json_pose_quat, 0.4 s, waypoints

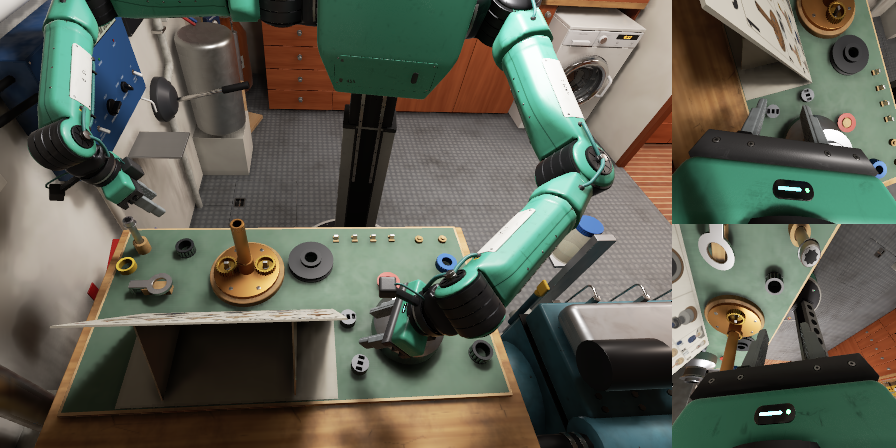R 459 -477 1091, -27 33 -90, -77 -64 0, 48. L 689 2 1075, -17 -52 -84, -96 29 1, 50. Base. Camera 980 -78 1685, -65 0 -76, -7 100 6
{"right": {"position": [0.459, -0.477, 1.091], "rotation": [0.094, -0.883, 0.415, 0.199], "gripper": 0.048}, "left": {"position": [0.689, 0.002, 1.075], "rotation": [0.231, 0.570, -0.771, 0.165], "gripper": 0.050}, "base": [0.000, 0.000, 0.000]}

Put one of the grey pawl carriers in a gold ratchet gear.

{"right": {"position": [0.457, -0.484, 1.095], "rotation": [0.087, -0.893, 0.396, 0.197]}, "left": {"position": [0.706, 0.004, 0.974], "rotation": [0.225, 0.563, -0.779, 0.159]}}
